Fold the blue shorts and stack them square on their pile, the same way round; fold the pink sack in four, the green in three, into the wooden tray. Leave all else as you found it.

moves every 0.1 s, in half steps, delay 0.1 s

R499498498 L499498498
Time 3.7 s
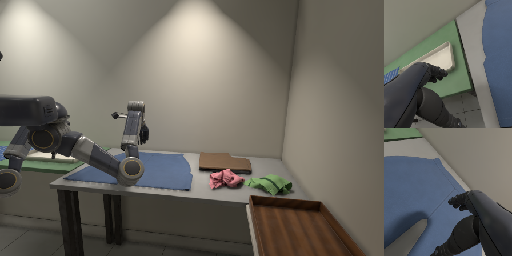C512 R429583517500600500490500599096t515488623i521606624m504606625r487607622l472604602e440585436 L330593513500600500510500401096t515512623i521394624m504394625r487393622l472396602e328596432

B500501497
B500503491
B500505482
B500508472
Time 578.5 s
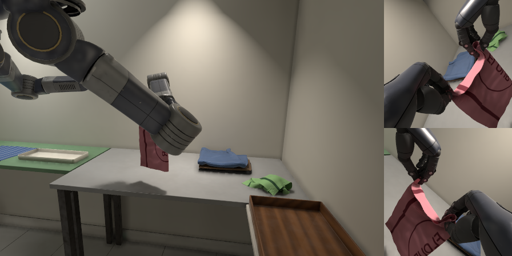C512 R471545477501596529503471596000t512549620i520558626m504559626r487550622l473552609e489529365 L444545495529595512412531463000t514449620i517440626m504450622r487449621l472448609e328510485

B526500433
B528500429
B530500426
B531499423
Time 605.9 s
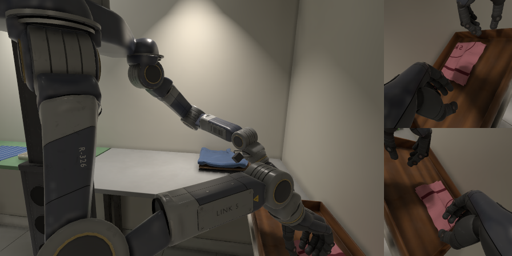C512 R560595356509600504591490540020t515529625i521564625m504564625r487565622l472567609e466553302 L565596401507600493425510566020t515471625i521436625m504436626r487435621l472433609e499540488

R498454501e503456500 L498454501e503456498
R497446500e506454498 L497446500e503454500
R497448500e505456496 L497448500e504454499
R498458501e503458500 L498458501e503458498
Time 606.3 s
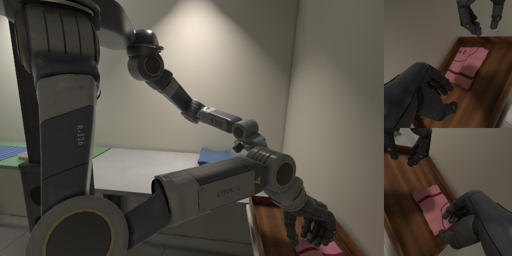C512 R560584356509600504591490540020t515529625i521564625m504564625r487565622l472567609e466544302 L565586401507600493425510566020t515471625i521436625m504436626r487435621l472433609e500530488

R498460501e503458500 L498460501e502460499
R498460501e503458500 L497460500e502460499
R497462500e501460502 L497462500e502460499
R497472500e500462503 L497472500e499462496
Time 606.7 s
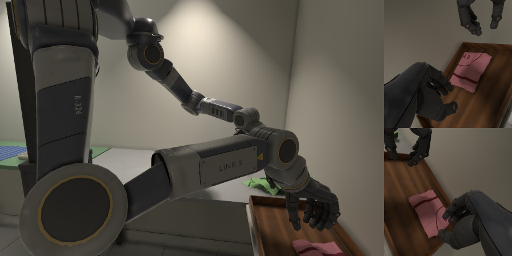C512 R560576356509600504591490540020t515529625i521564625m504564625r487565622l472567609e466535302 L565577401507600493426510566020t515471625i521436625m504436626r487435621l472433609e500521488

R497486500e500476503 L498486501e500478497
hold
hold
hold
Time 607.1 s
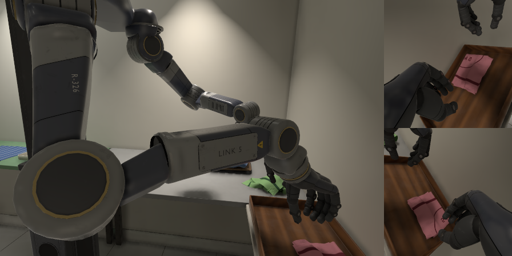C512 R560574356509600504591490540020t515529625i521564625m504564625r487565622l472567609e465532302 L565575401507600493426510566020t515471625i521436625m504436626r487435621l472433609e499518488

hold
hold
B501499506
L497498500 B504498517
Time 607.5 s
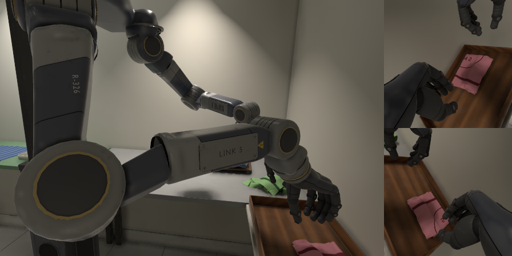C512 R561573356509600504591490541020t515529625i521564625m504564625r487565622l472567609e466532302 L565574402507600493425510566020t515471625i521436625m504436626r487435621l472433609e499518488

B508497530
B511497541
B513496552
B515495561
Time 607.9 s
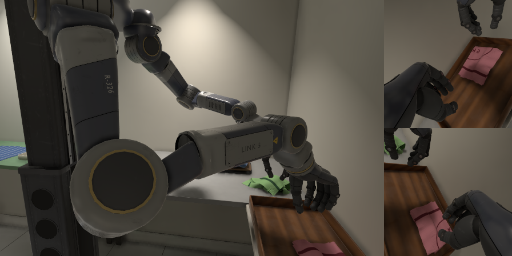C512 R569573370509600505585490551020t515529625i521564625m504564625r487565622l472567609e481532306 L568575416508600494418510556020t515471625i521436625m504436626r487435621l472433609e492518494

B517494567
B518494572
B518494575
B518495575
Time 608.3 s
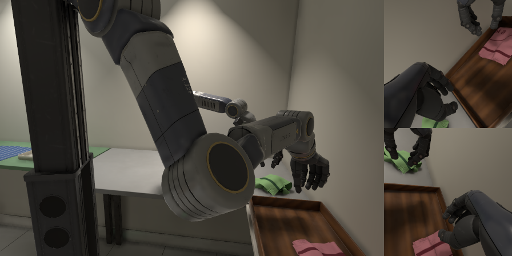C512 R580573402507600507570490571020t515529625i521564625m504564625r487565622l472567609e507532316 L568574446509600496407510534020t515471625i521436625m504436626r487435621l472433609e477518502

B518495572
B517495568
B516495562
B513495554
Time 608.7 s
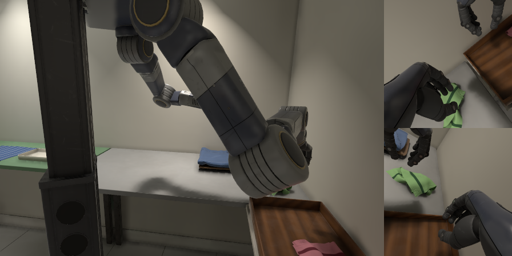C512 R583573430505600508554490583020t515529625i521564625m504564625r487565622l472567609e530532331 L562575470510600498402510515020t515471625i521436625m504436626r487435621l472433609e461518507

B511496544
B508497532
B505498519
hold
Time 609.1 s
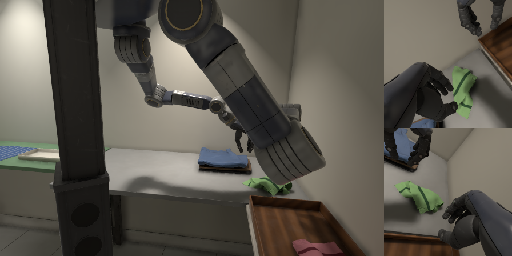C512 R582573441505600508547490588020t515529625i521564625m504564625r487565622l472567609e540532340 L558575480510600499401510507020t515471625i521436625m504436626r487435621l472433609e453518508

hold
Rt500499500m500501500r500501500 B500500500
R501498504502498499500l500501500 L501498502m500499500r500499500l500499500
R505498511503496498500t500498500i500502500m500502500r500502500l500502500 L505500506501502502500t500502500i500498500m500497500r500498500l500498500
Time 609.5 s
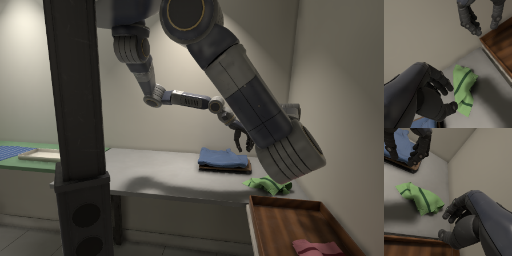C512 R582573441505599509547490588021t515529625i521564625m504565625r487565622l472567609e540532341 L558574480510600499401510507020t515471625i521436625m504436626r487435621l472433609e453518508

R509496516506496498500 L506500508500502503500
R513494521510494497500t500497500i500503500m500503500r500503500l500503500 L505498511500502503500t500503500i500497500m500497500r500497500l500497500
R514492527512490496500 L508496514501504504500
R517492530512490493500t500497500i500503500m500504500r500503500l500503500 L510496517501506504500t500503500i500497500m500497500r500497500l500497500
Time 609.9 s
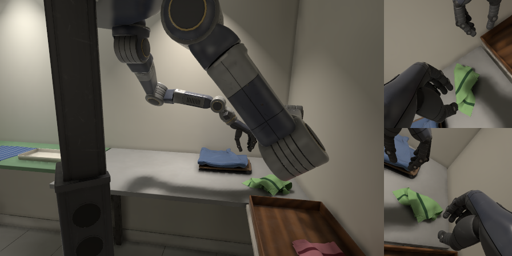C512 R585572446506599516542483589026t515526625i521567625m504567625r487568622l472570609e542531342 L560574482507600499401507509026t515474625i521433625m504432626r487432621l472430609e456515510

R518492531514490492500t500497500i500503500r500503500l500503500 L511498519501504504500t500503500i500497500r500497500l500497500
R518494534515488494500t500497500i500503500m500503500r500503500l500503500 L511498519501504504500m500498500
R518492534515488494500t500497500i500503500m500503500r500503500l500503500 L510496517501504504500t500503500i500497500m500497500r500497500l500497500
R518492531515490494500t500497500i500503500m500503500r500503500l500503500 L512496516501504504500m500497499
